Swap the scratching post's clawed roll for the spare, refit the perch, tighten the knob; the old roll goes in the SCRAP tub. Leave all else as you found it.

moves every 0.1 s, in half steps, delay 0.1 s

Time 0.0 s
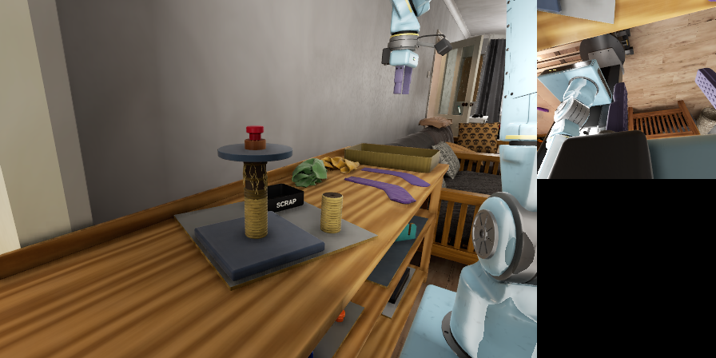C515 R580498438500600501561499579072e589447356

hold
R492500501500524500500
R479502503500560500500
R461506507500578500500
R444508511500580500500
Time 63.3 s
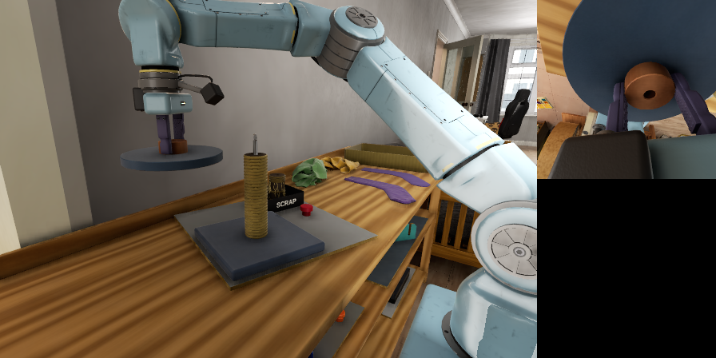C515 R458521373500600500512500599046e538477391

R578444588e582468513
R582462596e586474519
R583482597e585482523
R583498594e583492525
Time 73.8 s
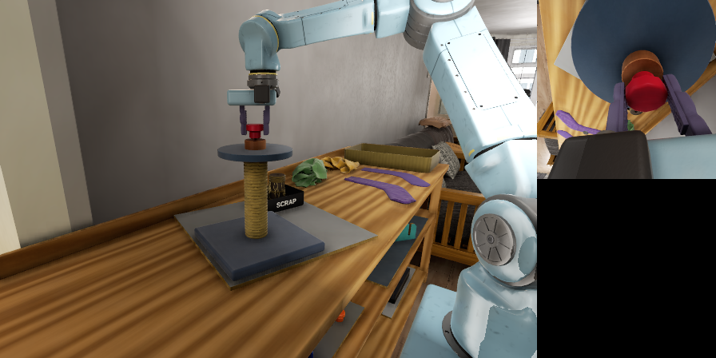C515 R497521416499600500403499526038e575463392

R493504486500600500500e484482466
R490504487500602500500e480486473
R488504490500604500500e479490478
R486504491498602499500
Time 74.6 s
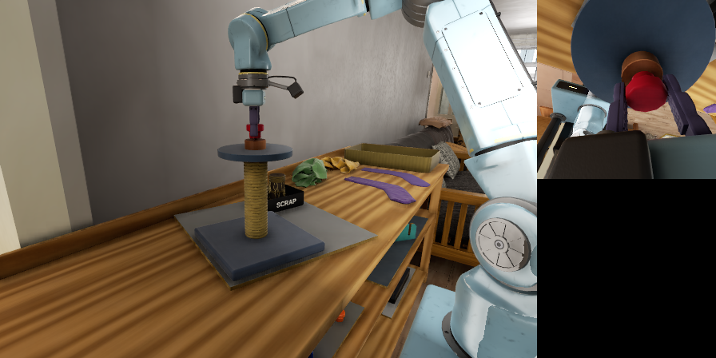C515 R491521412500600500525500597038e566458381

R485506509500604500500e478504498
R487506513498606499500e477504497
R490506515500608500500e478502495
R492506516500608500500e481502495
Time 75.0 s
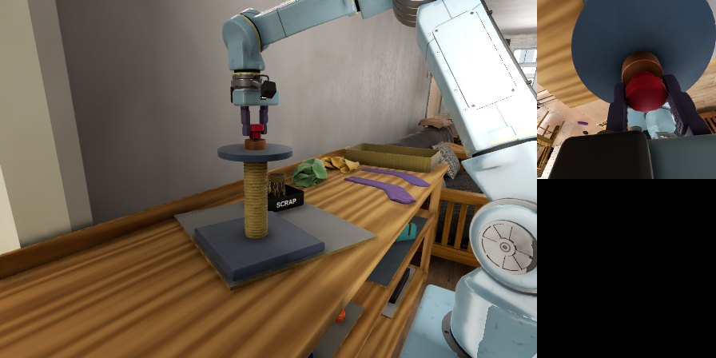C515 R488521414499600500580500559038e562458381

R495506519498612499500e481504495
R499506520500612500500e482502493
R503506521501612498500e485500493
R508506519498610499500e489500494
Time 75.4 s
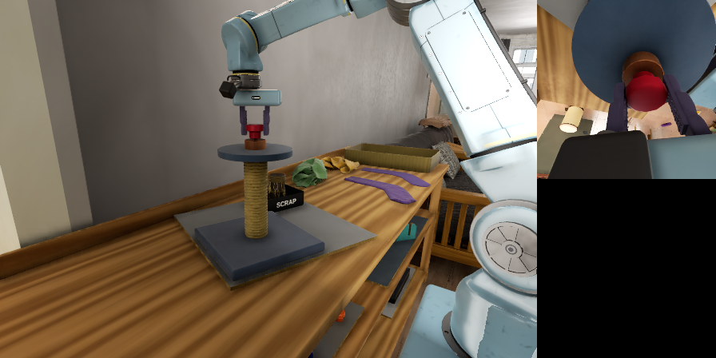C515 R487521418499600500595501469038e558459378

R510506519498610499500e492498491
R513506516500612497500e493498489
R515506513500610497500
R518506510500608497500
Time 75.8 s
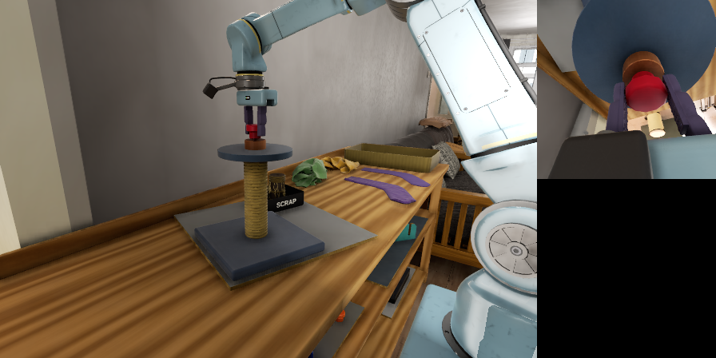C515 R489521421499600500551501414038e557458376

R519506505500610497500
R519506502498608499500
R520506498498608499500
R515506497498594499500e503494487
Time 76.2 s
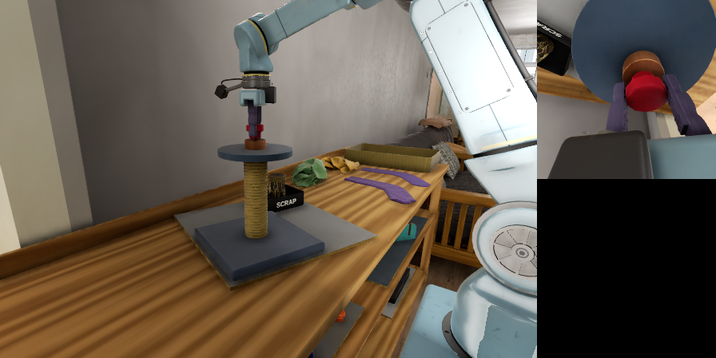C515 R494521421499600500463500407038e557456370

R511506496498566499500
R507506498498536499500
R503506500498514499500
R502506501498504499500
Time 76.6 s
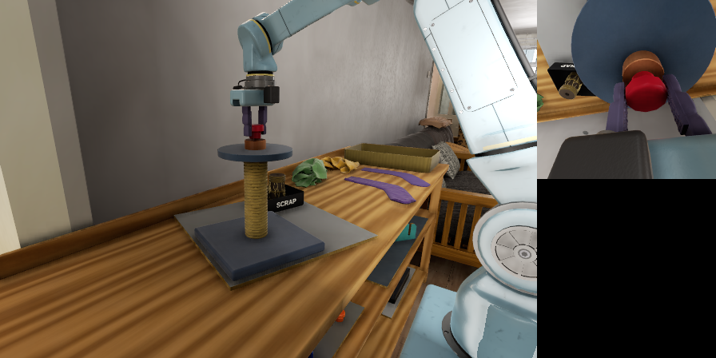C515 R495521420499600500436500423038e557455369

hold
hold
R500504503498496499510
R501502506498488499508
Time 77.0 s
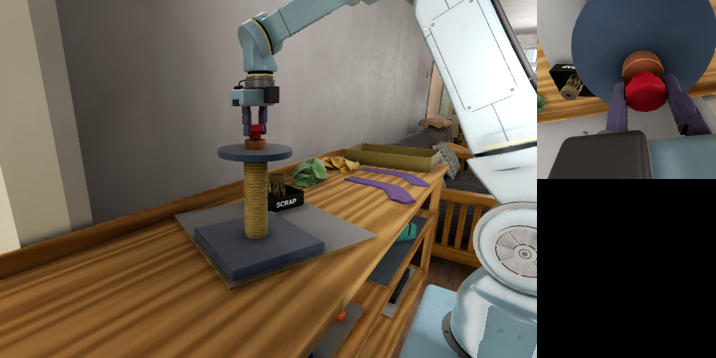C515 R495521420500600500436500423041e557455369

R498500506500468500500
R495498506500448500500
R488498508500424500500
R482500509500404500500
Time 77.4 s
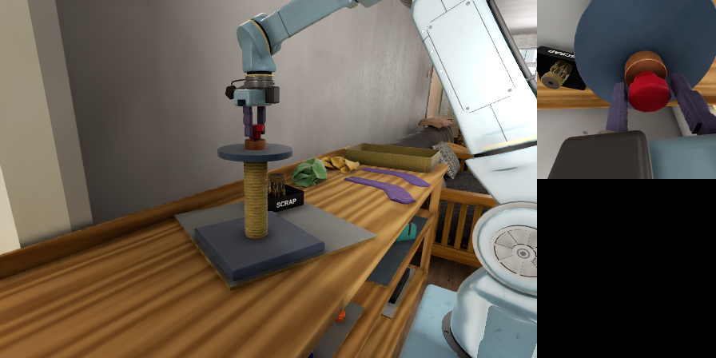C515 R494521422500600500469500405047e557456372

R479500503500394500500
R478500498500392500500e500512526
R479500493500392500500
R482502490497390500500
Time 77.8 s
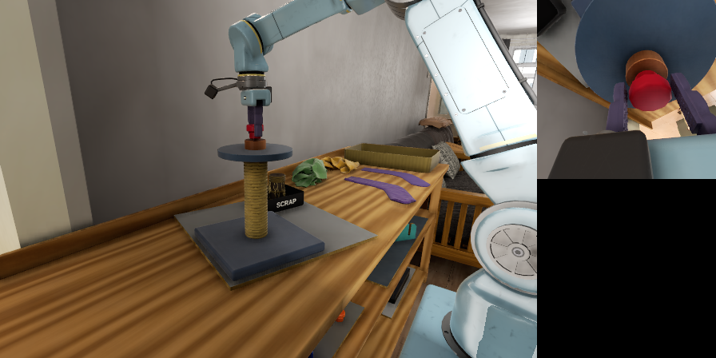C515 R489521422500600500547500412047e556458376

R483500486500390500500
R488500483500390500500
R492500478500390500500e510502513
R494500479500390500500
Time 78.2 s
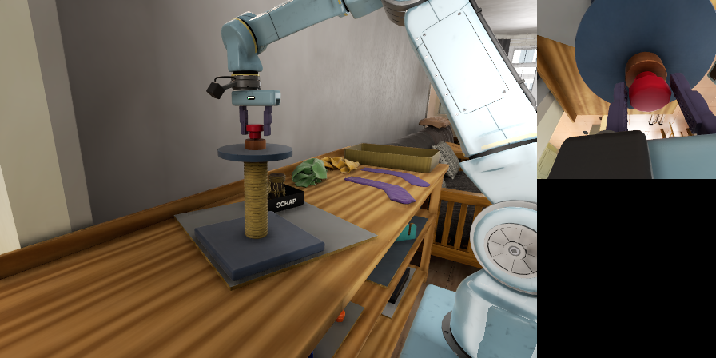C515 R486521418500600500597500476047e557459379

R499500479500390500500
R503500477498392499500
R509500479498392499500
R514500483499392502500e525496508
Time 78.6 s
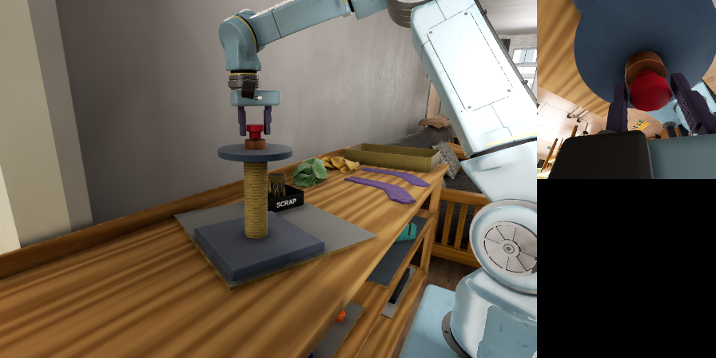C515 R487521414500600500588500547047e560459380

R514500486499396502500e528498510
R518500491500396500500e525498510
R519500492500396500500e526498509
R521500497500396500500e525500510
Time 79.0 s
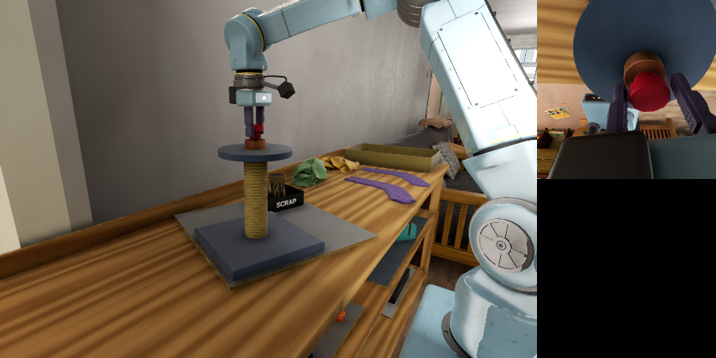C515 R490521411500600500528500596047e565458382

R520500501500396500500e525502513
R519500505500398500500
R519500508499398502500
R517502511497400500500
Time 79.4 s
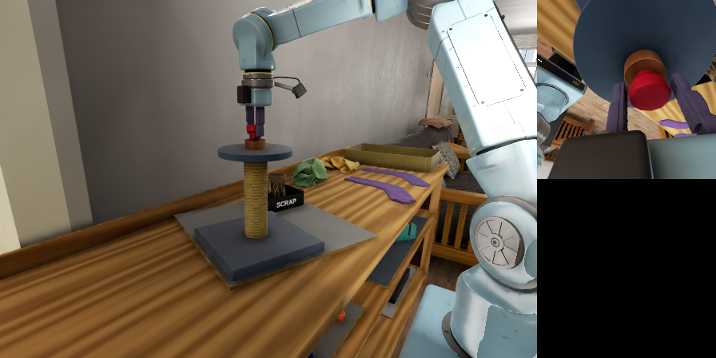C515 R495521412500600500444500583047e572459385

R514500514498398499500
R509500518500400500500e517518532
R506500518500402500500e518526544
R505500519500404500500e516534552
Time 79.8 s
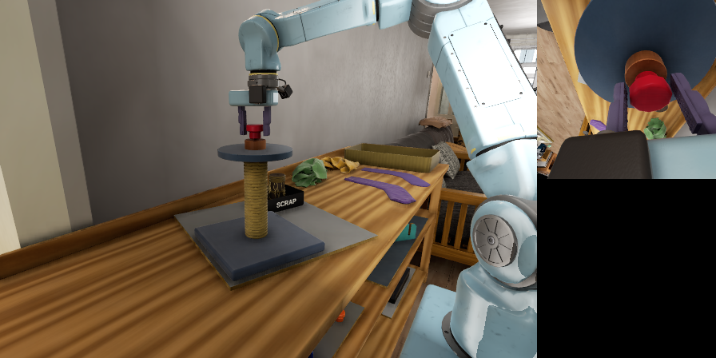C515 R498521416500600500402500522047e575463392

R499500517500402500500e517552571
R495500519499400502500e513572585
R493500518499414502485e502564569
R492500509500440500500e493534533
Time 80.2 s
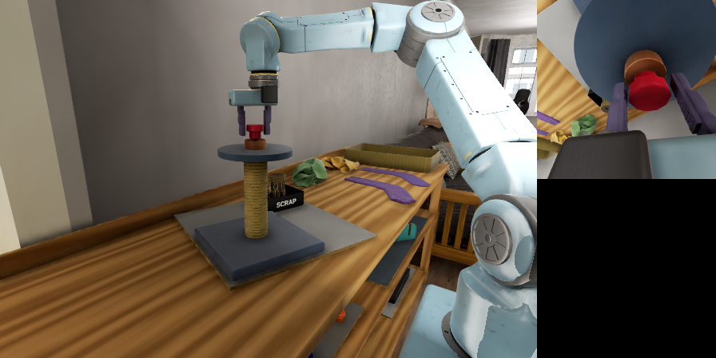C515 R497522420499600500412499452045e578476408

R493500499501476498500e491510508
R501500496501520498500
R503500490500558500500e502480481
R504502485500582500500e499450450
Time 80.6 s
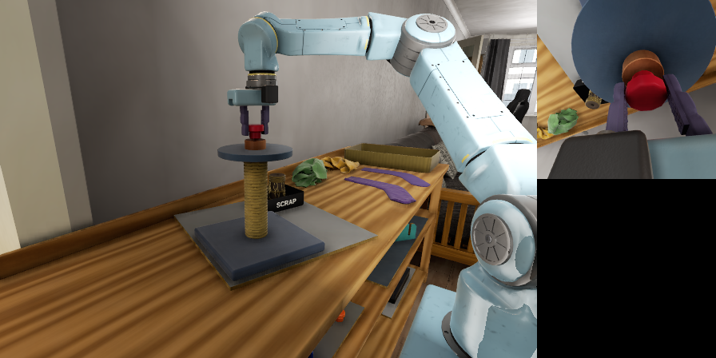C515 R496521419499600500408500460039e578475408

R503502484498596499490e490430421
R501504483500602497500e478426404
R498502483501602498500e472442412
R494502485501604498500e476464438
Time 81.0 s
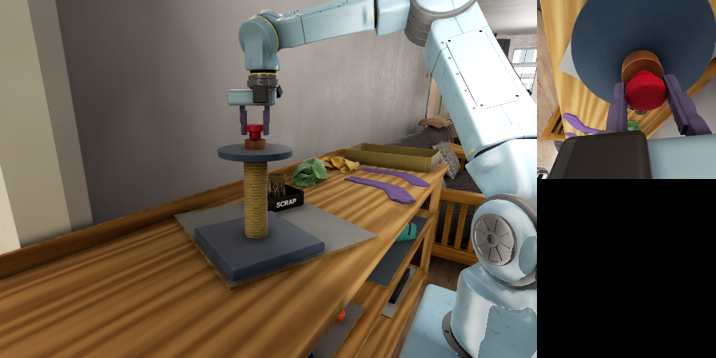C515 R497521416499600500403499523038e575464394

R491502485501604498500e479480462
R489502488501604498500
R486502491498602499500
R485502493500604500500
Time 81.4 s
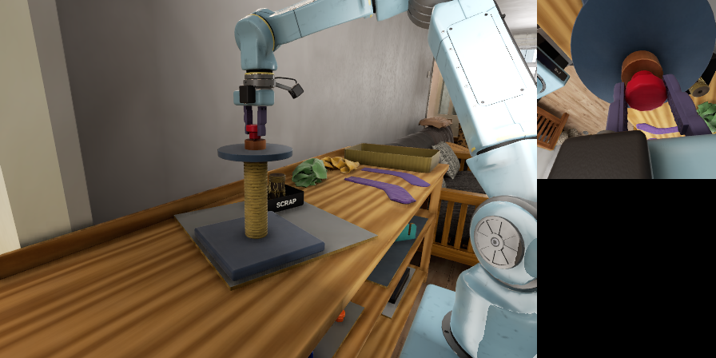C515 R494521413499600500456500590038e570458383

R484502497501604498500
R483502499500604497500
R483502504500604500500e478504495
R484502507500606500500e478506498
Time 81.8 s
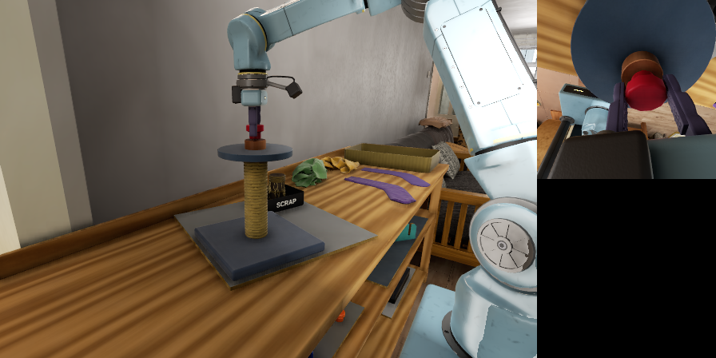C515 R490521412499600500531500595038e565457379

R485502511500608500500e477504497
R487502513501608498500e478502495
R489502517500608500500
R493502518500610500500
